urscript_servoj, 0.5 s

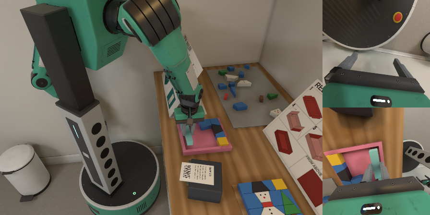R joints 63 137 -131 132 -123 34 146, 7 -532 935, -1 0 -100, -63 78 1, 23. L joints -27 15 -26 67 1 -37 69, 84 241 467, -1 0 -100, -64 76 0, 110. Torso joints 780. Base. Camera -564 -813 1593, 63 45 -63, 55 -83 -5
servoj([1.0993, 2.3973, -2.2919, 2.3113, -2.1494, 0.5979, 2.5482]) # right
rq_move(203) # right
servoj([-0.4708, 0.2564, -0.4577, 1.1656, 0.0159, -0.6398, 1.2072]) # left
rq_move(0) # left
set_torso([0.780])
set_base([0.000, 0.000, 0.0000])

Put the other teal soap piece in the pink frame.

servoj([1.1174, 2.3929, -2.3117, 2.3008, -2.1603, 0.5991, 2.5569]) # right
rq_move(217) # right
servoj([-0.4691, 0.2554, -0.4581, 1.1622, 0.0159, -0.6377, 1.2069]) # left
set_base([0.000, 0.000, -0.0001])
